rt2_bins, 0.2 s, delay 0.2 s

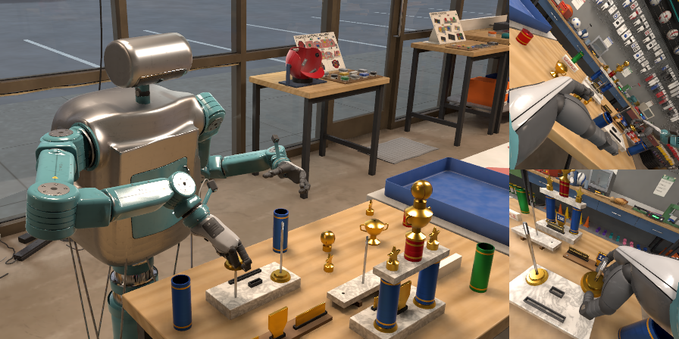R 494 -80 116, 9 38 -92, 98 -21 1, 29, tips 15 17 108, 16 76 108, 7 46 63. L 323 328 149, 25 -97 3, -96 -24 14, 96, tips 15 12 123, 21 -106 124, 4 -106 125. Base. Camera 1222 -909 781, -59 72 -36, 77 64 1

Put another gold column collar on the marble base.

0 128 128 105 128 128 128 220 128 128 128 128 128 128 128 128 128 128 128 128 128 128 128 0 128 128 128 128 128 128 128 128 128 128 128 128
